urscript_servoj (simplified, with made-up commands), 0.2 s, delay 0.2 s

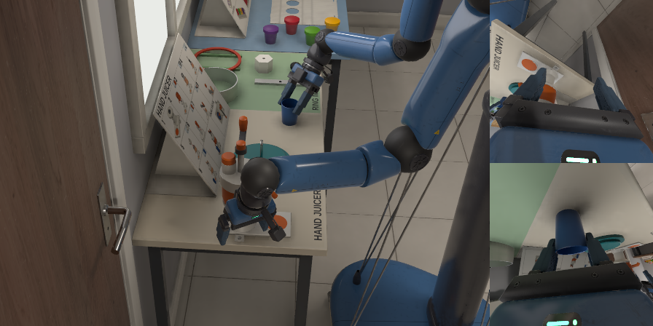R joints 49 -3 77 41 -79 -101, 393 -359 838, 48 43 -77, -67 74 0, 54. L joints 19 13 85 20 -95 -80, 525 289 943, 15 -30 -94, 89 45 0, 92. Torso joints 830. Base. Camera 510 1350 1984, 1 -78 -63, -100 -2 1
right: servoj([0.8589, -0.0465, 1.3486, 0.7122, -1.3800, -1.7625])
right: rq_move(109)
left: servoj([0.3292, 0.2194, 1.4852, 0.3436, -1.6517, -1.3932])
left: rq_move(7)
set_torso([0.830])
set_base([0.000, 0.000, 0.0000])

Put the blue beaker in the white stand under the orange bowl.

right: servoj([0.8341, -0.0857, 1.4778, 0.7049, -1.4322, -1.6848])
right: rq_move(128)
left: servoj([0.3303, 0.2192, 1.4853, 0.3442, -1.6520, -1.3942])
set_base([0.000, 0.000, -0.0002])
